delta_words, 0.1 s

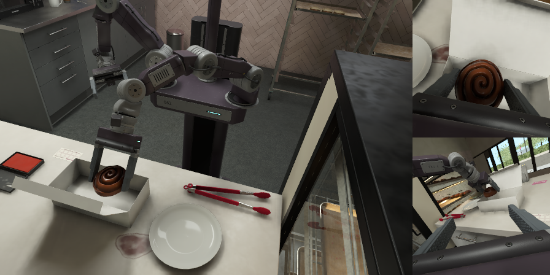R -312 530 916, 36 9 -93, -93 17 -34, 110. L -218 586 511, -17 78 -61, -96 0 27, 89. Camera 690, 6 62 78, 100 -9 0

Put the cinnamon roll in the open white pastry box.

R right 0 tipaway 0 L right 1 down 38 tipaway 0 close 3
